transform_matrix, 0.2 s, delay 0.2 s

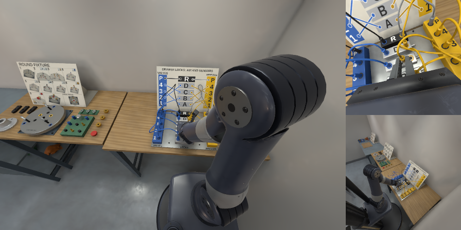R 424 93 82, 71 -6 -71, -9 -100 1, 13. Base. Camera 16 159 662, 63 4 -78, 6 -100 0
matrix: 0.703 -0.086 0.706 0.424 -0.057 -0.996 -0.065 0.093 0.709 0.006 -0.705 0.082; gripper: 0.013
base: 0.000 0.000 0.000

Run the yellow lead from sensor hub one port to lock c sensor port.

matrix: 0.702 -0.086 0.707 0.429 -0.056 -0.996 -0.066 0.075 0.710 0.006 -0.705 0.082; gripper: 0.000
